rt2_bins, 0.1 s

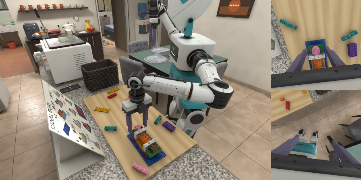R 275 -131 333, 0 0 -100, 0 -100 0, 128. L 411 472 75, 0 0 -100, -86 -50 0, 73. Base. Camera 416 982 601, 0 -85 -52, -100 2 -3

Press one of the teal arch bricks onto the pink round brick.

0 128 128 128 128 128 128 0 128 128 128 128 128 128 95 128 128 128
